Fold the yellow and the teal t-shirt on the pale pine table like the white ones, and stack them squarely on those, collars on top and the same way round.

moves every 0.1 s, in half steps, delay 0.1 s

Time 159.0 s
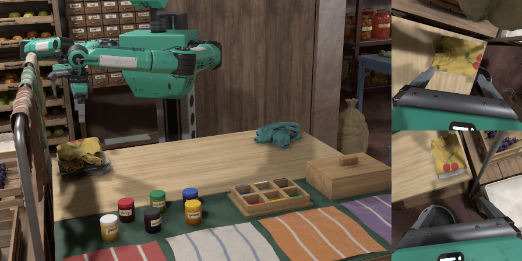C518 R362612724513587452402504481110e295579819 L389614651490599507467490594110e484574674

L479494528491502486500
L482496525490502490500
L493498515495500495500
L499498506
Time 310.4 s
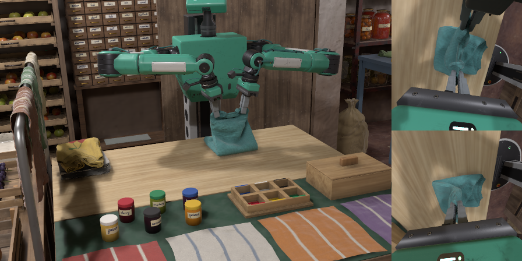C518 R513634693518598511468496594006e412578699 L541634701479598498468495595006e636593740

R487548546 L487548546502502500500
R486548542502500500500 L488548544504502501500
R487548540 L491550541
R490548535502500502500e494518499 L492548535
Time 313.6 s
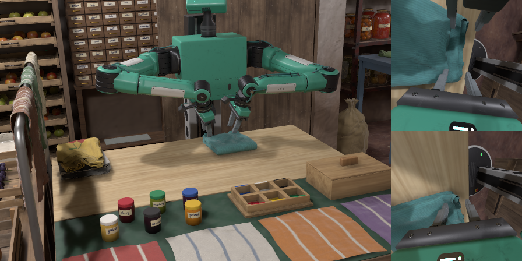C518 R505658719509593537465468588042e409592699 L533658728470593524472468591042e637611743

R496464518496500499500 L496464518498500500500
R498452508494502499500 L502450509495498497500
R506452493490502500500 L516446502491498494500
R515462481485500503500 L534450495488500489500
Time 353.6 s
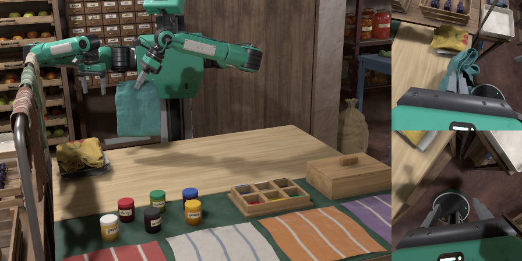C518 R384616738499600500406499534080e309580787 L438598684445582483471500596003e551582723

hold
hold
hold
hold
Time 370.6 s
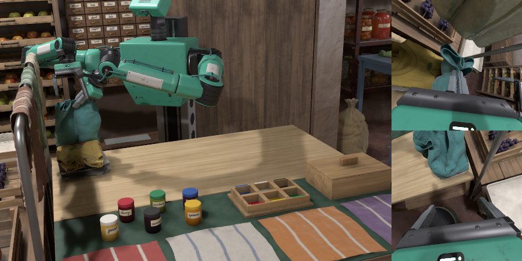C518 R363612726514585449402505481110e295587820 L381609668429569517465446576003e507601669

hold
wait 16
L503498497502502500500
L504500491504502501500
L505502487506502501500
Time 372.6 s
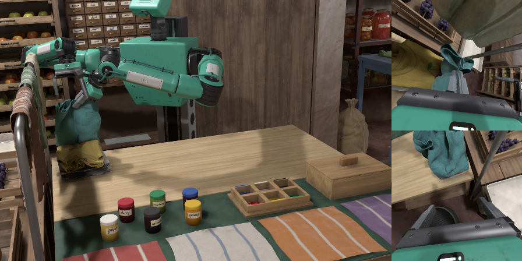C518 R363612726514585449402505481110e295587820 L381609668429568518466445576003e507601669

L507502485505502503500
L507502485503502503500
L506504483505500503500
L506506481505502503500
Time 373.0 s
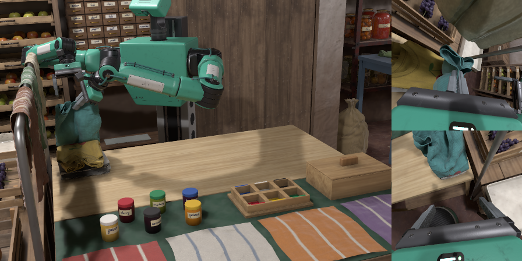C518 R363612726514585449402505481110e295587820 L382610664429567521468442575003e508604670

L506508481505502503500
L507506479505502503500
L508506481508502502500
L509508479508502502500
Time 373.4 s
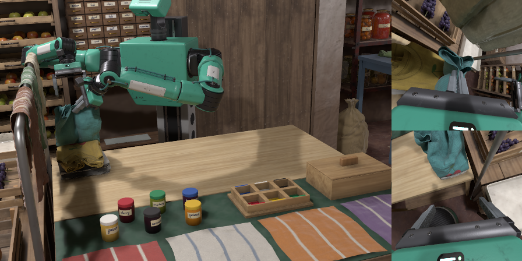C518 R363612726514585449402505481110e295587820 L383612660428564525470438572003e507607670

L507510479507502504500
L507512479507502504500e498510502
L507514479507502504500
L509514477507502504500
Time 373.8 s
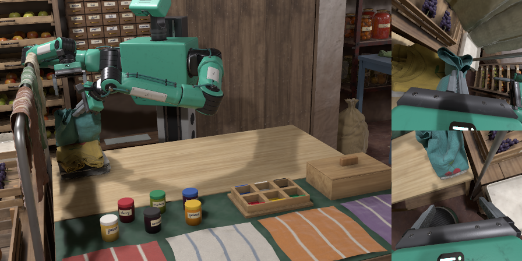C518 R363612726514585449402505481110e295587820 L384615656427562529472434570003e507609670

L509514479507502504500
L509516479507502504500
L506518481508502502500
L506520481508502502500
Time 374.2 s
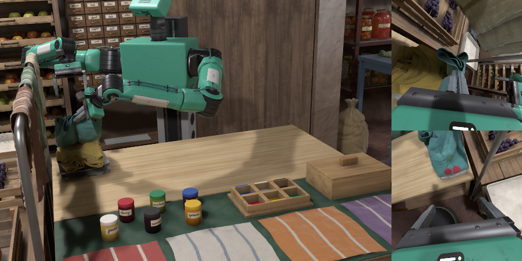C518 R363612726514585449402505481110e295587820 L385619650426558534475429566003e506613671

L506518481507502504500
L508518481507500504500
L507518485507500504500
L505518487505502503500
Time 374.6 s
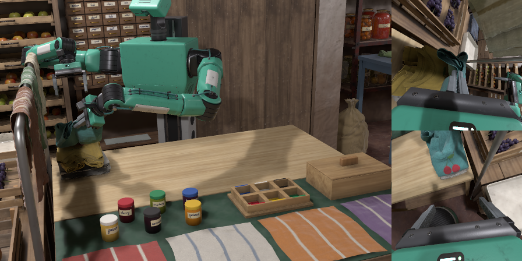C518 R363612726514585449402505481110e295587820 L386623647425555538477426563003e505615672

L503518486506502501500
L503518488506500501500
L505518489506500501500
L507516489505500503500
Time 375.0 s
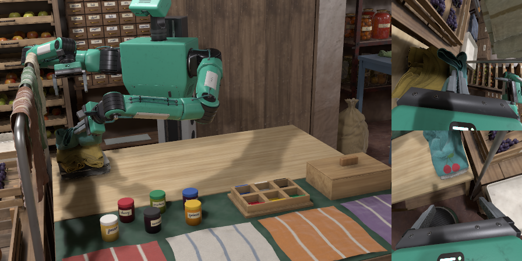C518 R363612726514585449402505481110e295588820 L387628643425552541479422559003e503619673

L506514491
L504514493504500501500
L503514495504502501500
L503512495504502501500
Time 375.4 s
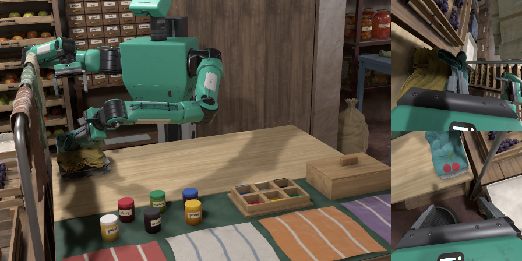C518 R363612726514585449402505481110e295587820 L387631641424550543480420557003e502620673

L503510497503500503500
L502504498
hold
hold
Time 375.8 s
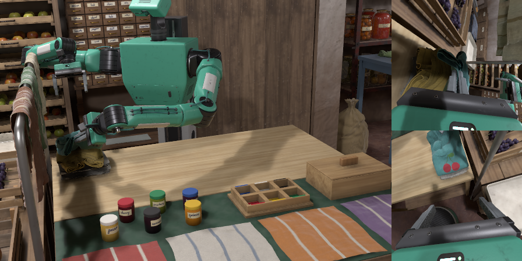C518 R363612726514585449402505481110e295588820 L387633640424548544481419555003e501622674

hold
hold
L504498501
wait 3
L502502500
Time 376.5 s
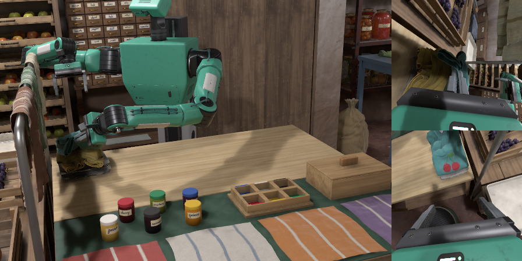C518 R363612726514585449402505481110e295587820 L388633640424548544481419555003e501622674

L503506497502500500500
L505510495
L506512493502500500500
L506516493504500501500
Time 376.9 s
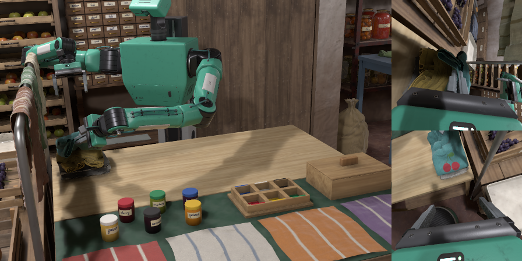C518 R363612726514585449402505481110e295587820 L388635639424547545481418555003e500622674

L503518495
L503520497
L503518497502500502500e491502502
L503518497
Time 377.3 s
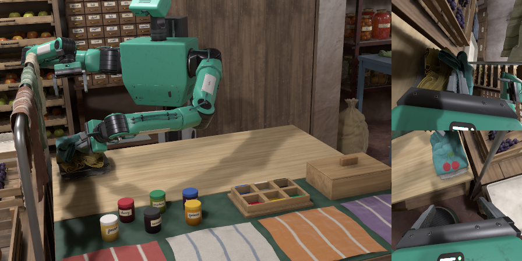C518 R363612726514585449402505481110e295587820 L388640637424546546482417553003e499624675

L502516498502500500500
L502512500
L502508500502500500500
L504504501
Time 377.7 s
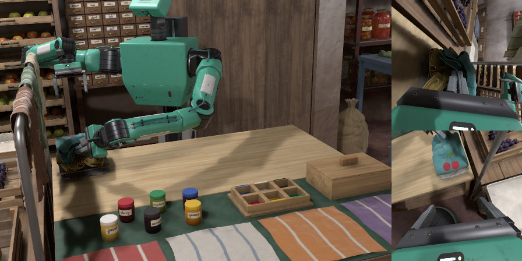C518 R363612726514585449402505481110e295587820 L388643637424545546482417552003e498625675

hold
L502498500
hold
hold
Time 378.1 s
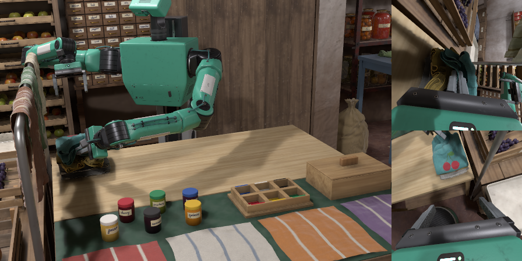C518 R363612726514585449402505481110e295587820 L388644637424545546482416552003e498625675

hold
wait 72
L503496503500500500521
L503492503
L504492501
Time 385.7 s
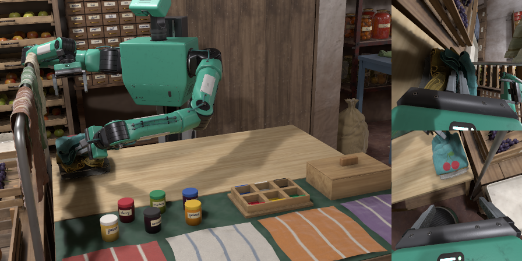C518 R363612726514585449402505481110e295587820 L388643637424545546482416552024e498625675

L504492501
L506492501
L506492499
L509494496
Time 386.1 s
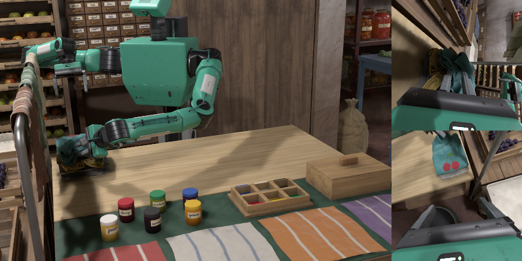C518 R363612726514585449402505481110e295587820 L389642637424545546482416552024e498624675

L514494493
L519494490500498502500
L519496488
L522496486
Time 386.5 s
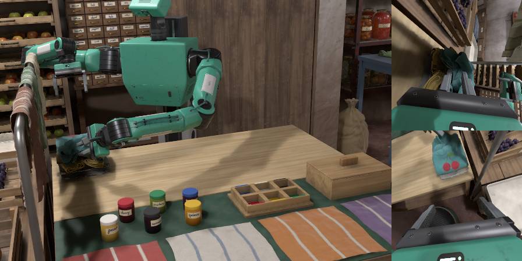C518 R363612726514585449402505481110e295587820 L391641635423545546482416552024e500624675

L522494484
L522492484
L524492485
L524492485
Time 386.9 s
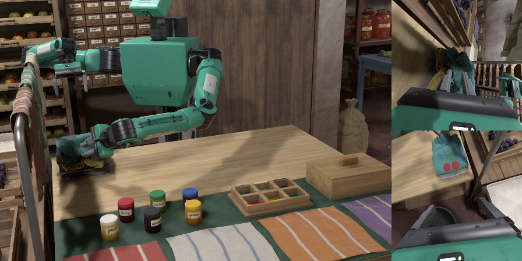C518 R363612726514585449402505481110e295587820 L395641632423544546482416552024e501623674

L524492485498500500500
L522490486
L522490486
L522490486
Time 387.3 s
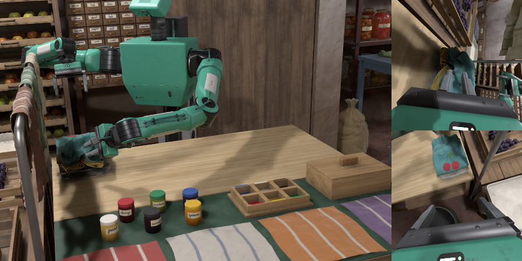C518 R363612726514585449402505481110e295587820 L400639628423545545482417552024e502622674

L519492488498500500500
L512494494
hold
L504498501
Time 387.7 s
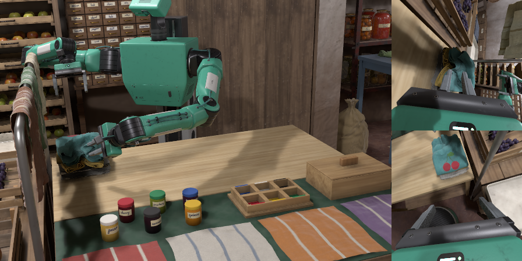C518 R363612726514585449402505481110e295587820 L403638626423546545482417553024e503621673

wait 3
L505492503497502497540
L510484502491504494540
L512476503488506491540e502468492
L512472503486506489540
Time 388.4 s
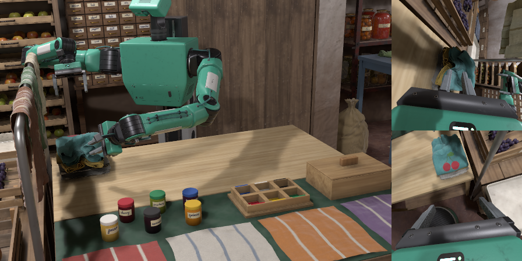C518 R363612726514585449402505481110e295587820 L404636626425550545480420556025e504618672

L511470505483508486540
L509468504481508485540
L507466504479508485536
L507464504477510483500
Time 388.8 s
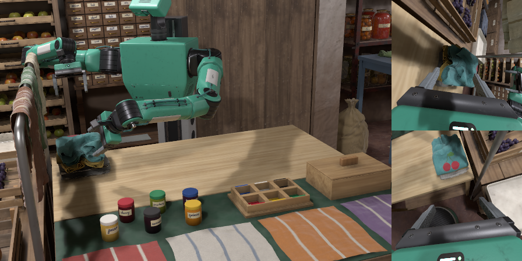C518 R363612726514585449402505481110e295587820 L405630626433562541476430567105e505610671

L506464508478510481500
L504464509478510481500
L496462516477510476500
L486460524477508474500
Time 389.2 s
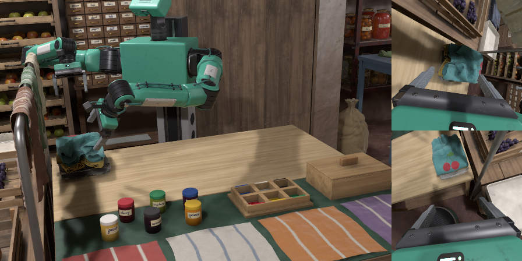C518 R363612726514585449402505481110e295587820 L406624627444575535472443578110e503602670

Re499502496 L476460533477508474500e460440503
L468464540479508475500e451442507
L464468543479508475500e444446512
L460476542479508475500
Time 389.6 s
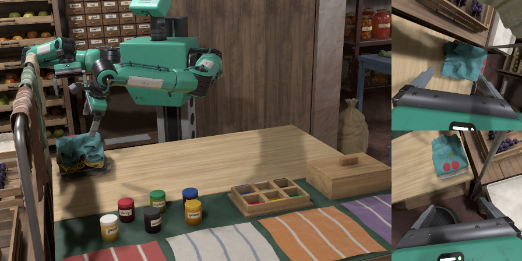C518 R363612726514585449402505481110e295588820 L401616633462589525469462587110e496590670

L462486539481506475500
L463492537483504478500
L463496535484504478500
L462498532484502478500
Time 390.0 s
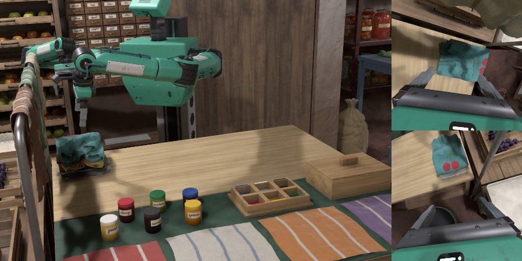C518 R363612726514585449402505481110e295588820 L392613641480597513467481592110e484582674

L462498530486502480500
L465498527488502483500
L470496524491502488500
L477496519492500490500
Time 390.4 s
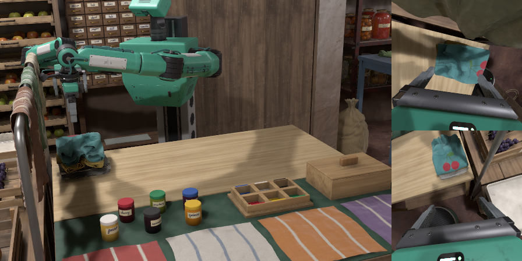C518 R363612726514585449402505481110e295588820 L382613648496600503467496594110e468577681

L489498512495500495500
hold
hold
L504498501500500500500
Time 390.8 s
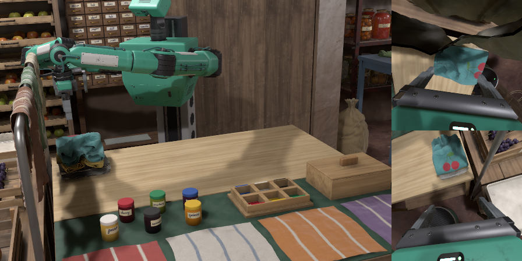C518 R363612726514585449402505481110e295588820 L380613650500600500467500594110e465576683

hold
hold
L504500501500492500460
L507502497500484500460
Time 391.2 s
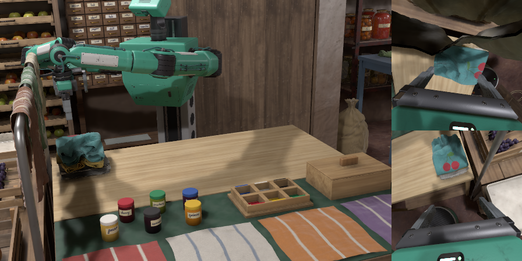C518 R363612726514585449402505481110e295588820 L380613650500600500467500594110e465576683

L509504496500478500460e500498500
L509504496500476500460
L509502496500474500460
L509504496500472500460
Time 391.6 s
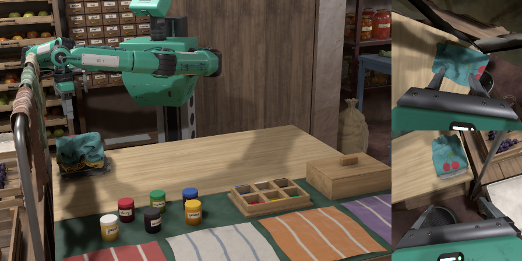C518 R363612726514585449402505481110e295587820 L381614649500600500454500589049e466576683

L509506496500470502478
L509508496500468502500
L511508496500466500500
L509508496498466500500
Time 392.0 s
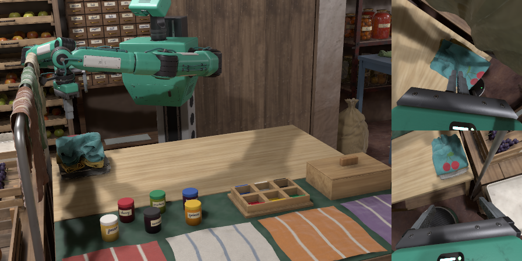C518 R363612726514585449402505481110e295587820 L382616647500600501433499575004e467577681

L507510495498466500500
L507510495500464500500
L509510496500464500500e500502500
L509512496500464500500
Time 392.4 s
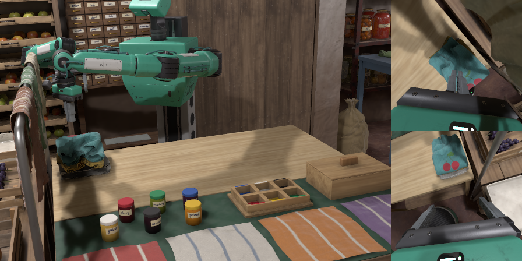C518 R363612726514585449402505481110e295587820 L383619646500600500416500555004e468578681

L507512495500464500500
L507512497500462502500
L507514497500462502500
L509516498500464500500
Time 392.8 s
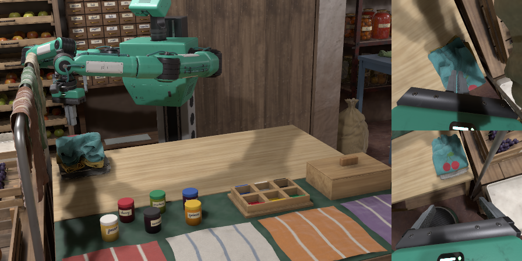C518 R363612726514585449402505481110e295587820 L384621645500600500406500534004e469580680

L507516497500464500500
L505516497498466500500
L504516499500468500500e498504502
L504516499500468500500
